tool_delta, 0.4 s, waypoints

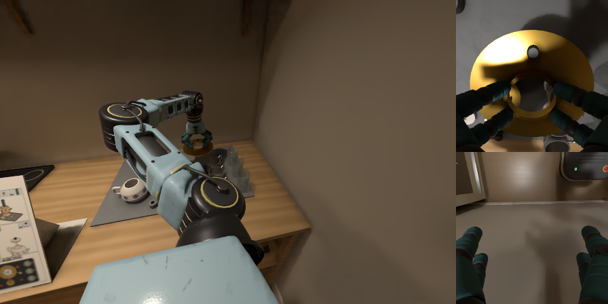R 372 252 -497, 0 100 0, -21 0 98, 112, tips 19 -66 131, 19 66 131, -19 66 131, -19 -66 131. L -143 406 610, 0 100 1, 98 0 21, 41, tips 19 28 113, 19 -29 114, -19 -29 114, -19 29 114. Base. Head 78 36. Camera 1337, 0 59 81, 100 0 0

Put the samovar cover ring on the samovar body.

R500500500 L492490503500499500485t500492496i500513495m500514494r500487495 B500500500
